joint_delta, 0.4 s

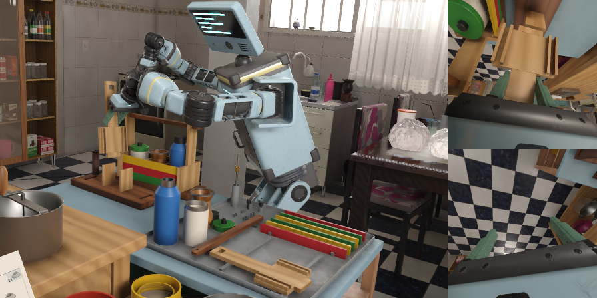R joints 115 60 -59 105 -94 114 -119, 491 -369 1136, 23 -8 -97, 33 94 0, 110. L joints 111 36 -77 95 76 -68 12, 620 109 1041, 45 -36 -82, 72 69 9, 50. Torso joints 427. Base. Camera 594 1948 1397, -21 -95 -23, -98 20 7

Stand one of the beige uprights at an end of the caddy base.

R500500500501501500501500 L411435505387428666439490 B500500500
